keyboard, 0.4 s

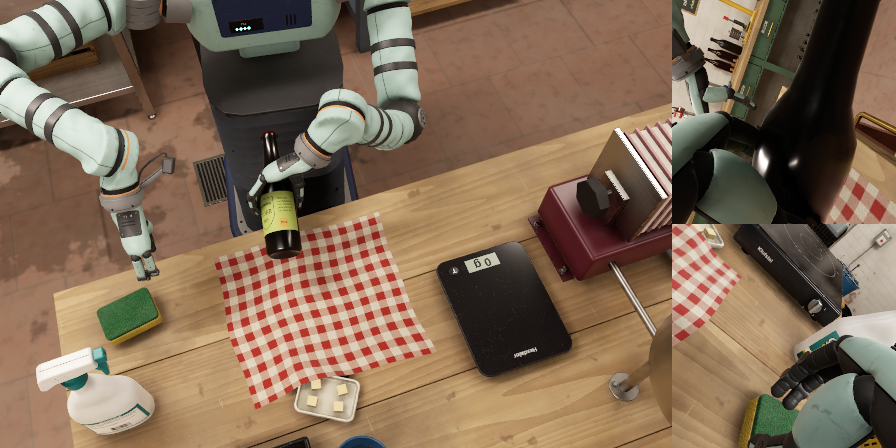R -339 963 477, 0 100 0, 16 0 -99, 31, tips 12 18 104, 18 62 105, 4 61 105. L -129 961 577, -8 93 -36, 97 15 17, 55, tips 14 -8 106, 17 -75 107, 3 -76 105. Base. Camera 1073, -3 87 49, 100 3 0

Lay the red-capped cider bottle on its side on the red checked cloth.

L> a22 f33 s5 k8 e8 l9 x15
